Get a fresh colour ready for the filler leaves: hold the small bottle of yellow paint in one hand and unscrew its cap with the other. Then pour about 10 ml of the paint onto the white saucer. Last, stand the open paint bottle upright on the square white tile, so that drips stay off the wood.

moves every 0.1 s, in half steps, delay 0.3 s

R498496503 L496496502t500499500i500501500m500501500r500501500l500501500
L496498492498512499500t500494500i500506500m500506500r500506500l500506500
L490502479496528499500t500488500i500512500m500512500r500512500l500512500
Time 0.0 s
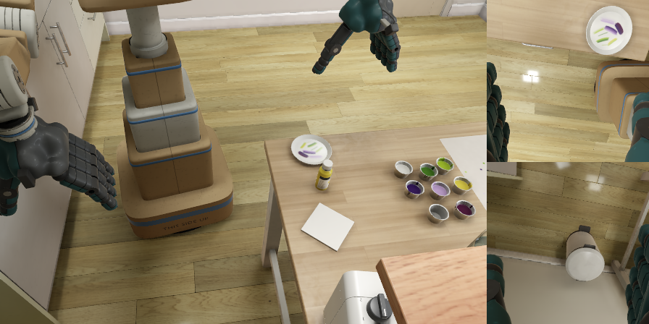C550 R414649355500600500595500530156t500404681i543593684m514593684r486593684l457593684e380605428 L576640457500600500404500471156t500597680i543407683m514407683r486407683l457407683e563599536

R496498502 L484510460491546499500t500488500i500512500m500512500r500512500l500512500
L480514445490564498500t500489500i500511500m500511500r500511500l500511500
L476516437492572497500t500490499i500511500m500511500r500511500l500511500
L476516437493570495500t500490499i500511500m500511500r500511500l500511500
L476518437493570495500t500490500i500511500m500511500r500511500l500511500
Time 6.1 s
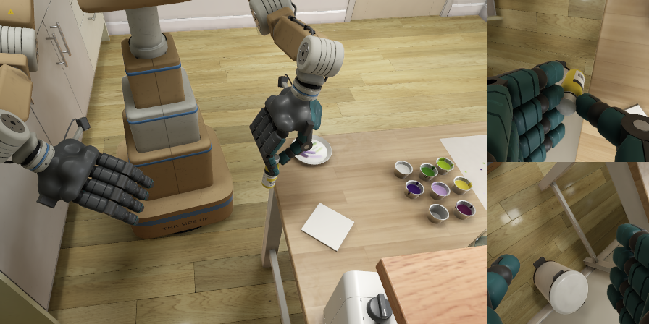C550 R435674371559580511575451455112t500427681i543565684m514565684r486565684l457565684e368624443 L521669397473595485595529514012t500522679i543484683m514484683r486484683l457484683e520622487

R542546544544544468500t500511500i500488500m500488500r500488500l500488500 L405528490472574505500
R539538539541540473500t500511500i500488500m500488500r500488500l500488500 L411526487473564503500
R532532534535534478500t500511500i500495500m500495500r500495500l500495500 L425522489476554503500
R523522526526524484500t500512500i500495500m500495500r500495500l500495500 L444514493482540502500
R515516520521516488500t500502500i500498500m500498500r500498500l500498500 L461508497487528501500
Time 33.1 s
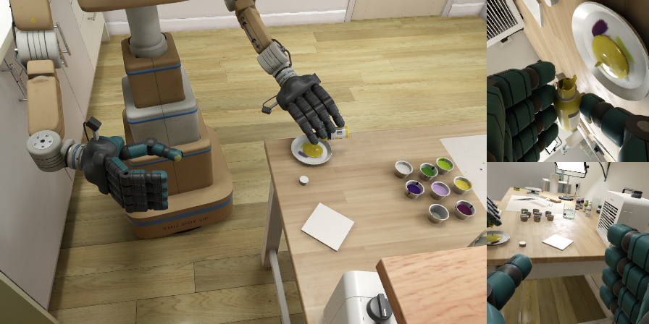C550 R460660379599507485486487402089t500441681i543556683m514556683r486556683l457556683e368641466 L562684436552538424517583553025t500526679i543475683m514475683r486475683l457475683e498647564

L502494501500502534500t500476491i500511497m500511497r500511497l500511497
L499494502499500519500
L499494502500500507500
Lt500479492i500510497m500510497r500510497l500510497
Lt500485495i500508498m500508498r500508498l500507498
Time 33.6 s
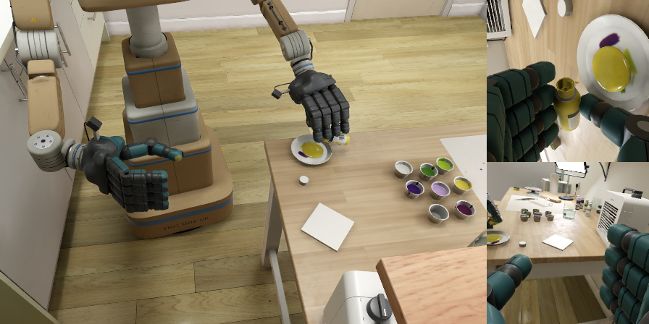C550 R460660379599507485486487402089t500441681i543556683m514556683r486556683l457556683e368641466 L564685436533555424483583553025t500526679i543475683m514475683r486475683l457475683e516641566

Ll500508498
L497496501t500484495
hold
hold
hold
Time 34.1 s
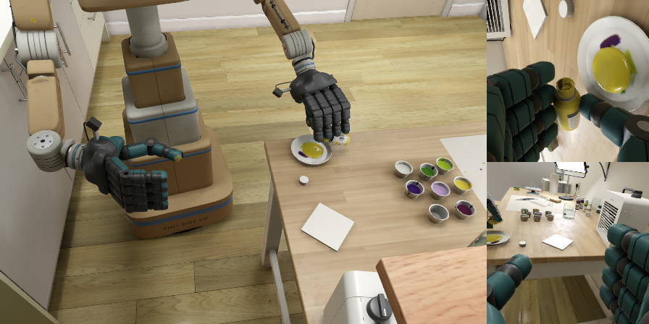C550 R460661379599507485486487402089t500441681i543556683m514556683r486556683l457556683e368641466 L564685436532556424482583553025t500526679i543475684m514475684r486475684l457475684e518640566

hold
hold
hold
hold
hold
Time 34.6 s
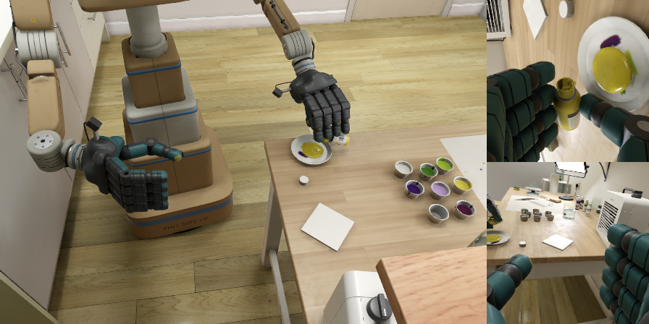C550 R460660379599507485486487402089t500441681i543556683m514556683r486556683l457556683e368641466 L564685436532556424482583553025t500526679i543475684m514475684r486475684l457475684e518640566

L499496502499500512500
L500496500497500525500
L500492500498500538500t500482494
L499486497499498548500t500480493i500510497m500510497r500510497l500510497
L497470483493492559500t500477491i500511496m500511496r500511496l500511496
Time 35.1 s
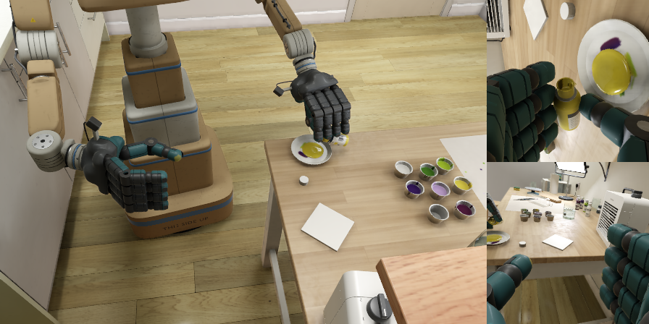C550 R460660379599507485486487402089t500441681i543556683m514556683r486556683l457556683e368641466 L563685436529557423476582552025t500526679i543475684m514475684r486475684l457475684e519639566

L495456465486484566500t500476490
L492446441480472567500
L490442420479464566500
L486456405481460555500
L484474396484458545500
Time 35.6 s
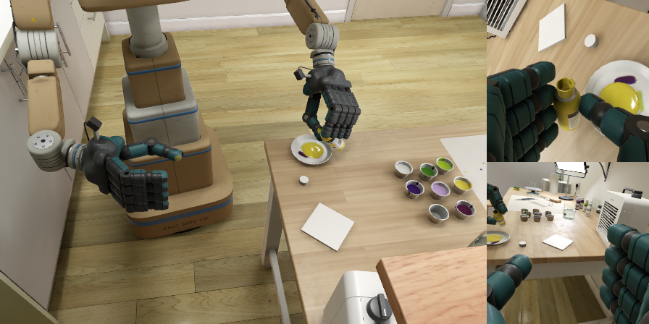C550 R460660379599507485486487402089t500441681i543556683m514556683r486556683l457556683e368641466 L563679430505559420433562542025t500526679i543475683m514475683r486475683l457475683e534631563

L480492391485460536500
L480502389487460530500
L479506393487462525500
L478504395487464525500
L477504411489470519500
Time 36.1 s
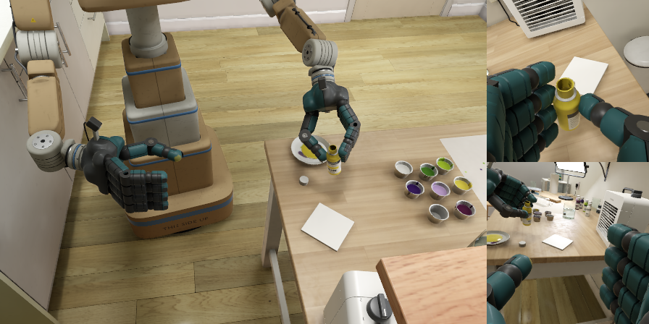C550 R460661379599507485486487402089t500441681i543556683m514556683r486556683l457556683e368641466 L560672402511548413403526503025t500525679i543475683m514475683r486475683l457475683e528638542

L478500426493476514500
L481500447496484509500
L484498464497490505500
L490498483
Lt500481493i500509497m500509497r500509497l500509497
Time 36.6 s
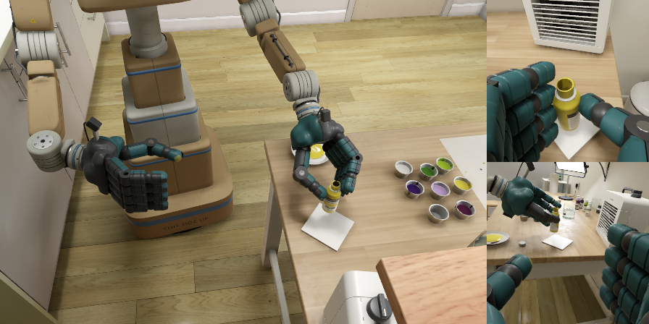C550 R460661379599507485486487402089t500441681i543556683m514556683r486556683l457556683e368641466 L555674376525544414403504474025t500525679i543475683m514475683r486475683l457475683e515640515

Lt500484495i500508498m500508498r500508498l500508498
L499496504500500500500
hold
L499496502
hold
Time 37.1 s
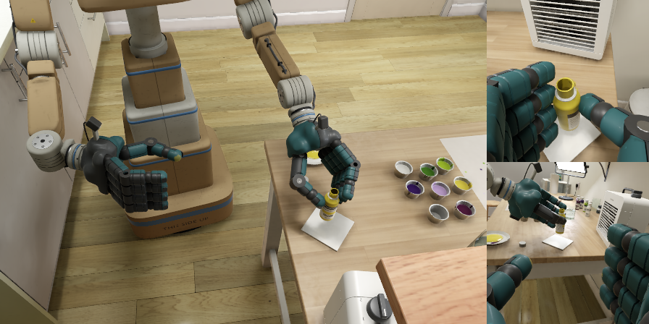C550 R460661379599507485486487402089t500441681i543556683m514556683r486556683l457556683e368641466 L553674373527543414404503471025t500526679i543475683m514475683r486475683l457475683e512640510

hold
L504506501
L512516501
L514524500
L512528501
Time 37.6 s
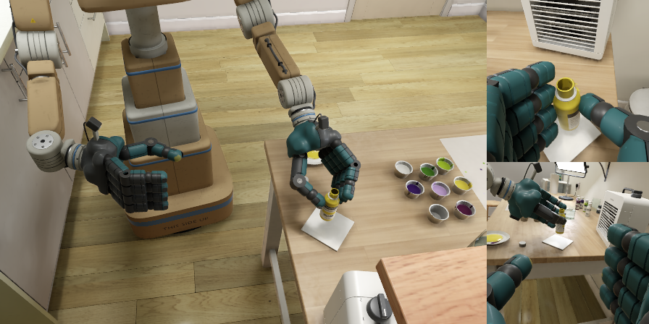C550 R460661379599507485486487402089t500441681i543556683m514556683r486556683l457556683e368641466 L553674372527543414404502471025t500526679i543475684m514475684r486475684l457475684e512639510

L506526502
L503520502
L499514502
L496508502
L496500502
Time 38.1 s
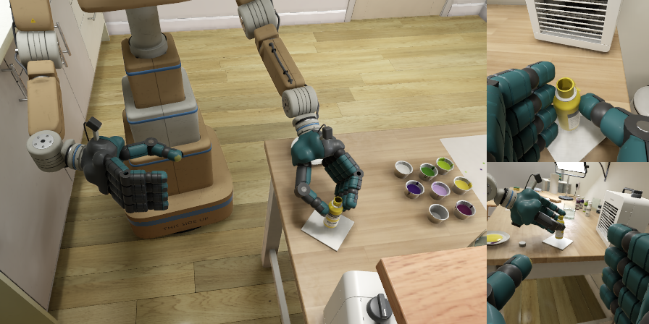C550 R460661379599507485486487402089t500441681i543556683m514556683r486556683l457556683e368641466 L557682372527543414404502471025t500526679i543475684m514475684r486475684l457475684e513638508

hold
hold
L499496502
hold
L497498501
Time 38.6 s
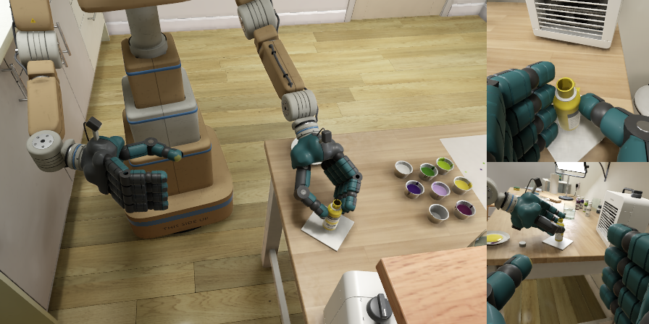C550 R460661379599507485486487402089t500441681i543556683m514556683r486556683l457556683e368641466 L557684372527543414404502471025t500526679i543475684m514475684r486475684l457475684e513638507

L496502502
L496504502
L498502503501500498500
L498496503500500500500t500482493i500509497m500509497r500509497l500509497
Lt500480492i500510497m500510497l500510497
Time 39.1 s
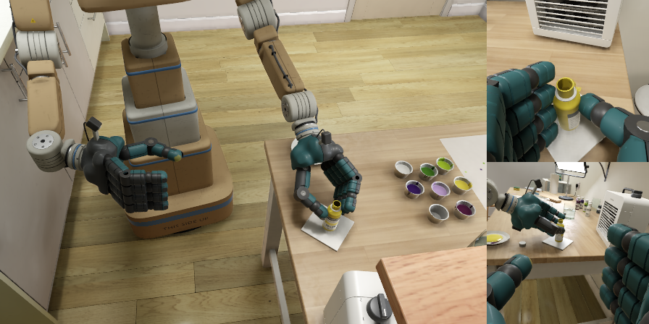C550 R460661379599507485486487402089t500441681i543556683m514556683r486556683l457556683e368641466 L557685372527543414404503471025t500526679i543475684m514475684r486475684l457475684e513638506

hold
hold
Lr500510497
hold
Lt500481493i500509497m500509497r500509497l500509497
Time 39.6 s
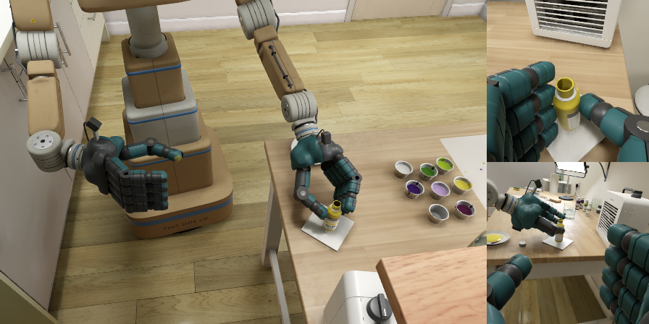C550 R460661379599507485486487402089t500441681i543556683m514556683r486556683l457556683e368641466 L557685372527543414404502471025t500526679i543475684m514475684r486475684l457475684e513638506

Lt500484495i500508498m500508498r500508498l500508498
Lt500490497i500505499m500505499r500505499l500505499
L499496502503498499500t500498500i500501500m500501500r500501500l500501500
Lt500501500i500499500m500499500r500499500l500499500
L497496501500500500500t500501500i500499500m500499500r500499500l500499500
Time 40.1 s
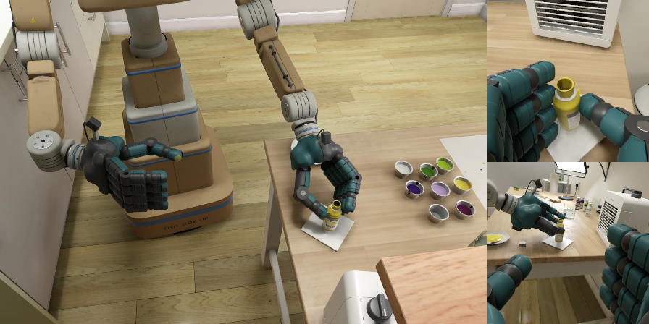C550 R460661379599507485486487402089t500441681i543556683m514556683r486556683l457556683e368641466 L557685372527543414404503471025t500526679i543475684m514475684r486475684l457475684e513638506

Lt500501500i500498500m500498500r500498500l500498500
Lt500502499i500498499m500498499r500498499l500498499
Lt500507500i500493499m500493499r500493499l500493499
Lt500510500m500492499
L498494503t500508501i500495500m500494500r500495500l500495500
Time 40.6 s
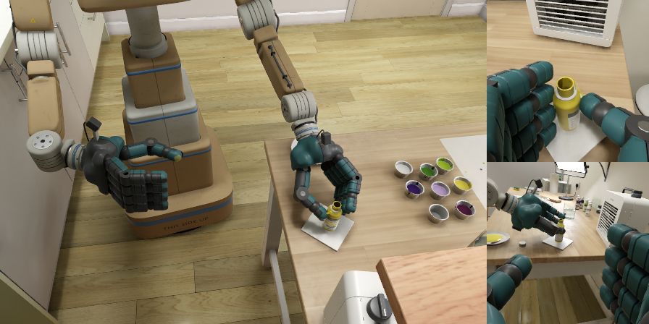C550 R460661379599507485486487402089t500441681i543556683m514556683r486556683l457556683e368641466 L557685372528544414404503471030t500528679i543472684m514472684r486472684l457472684e513638506

Lt500505501m500498500
L498494503t500505501i500497500m500497500r500497500l500497500
L497490508t500508501i500494500m500494500r500494500l500494500
L493480517i500494500m500494500r500494500l500494500
L487466532
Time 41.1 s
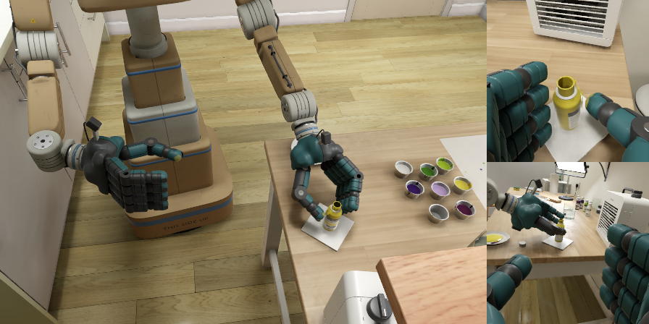C550 R460660379599507485486487402089t500441681i543556683m514556683r486556683l457556683e368641466 L557685372527544414404503471044t500536680i543466683m514466683r486466683l457466683e513638506

L482454546
L481444555
L481442555
L481452548
L486464534
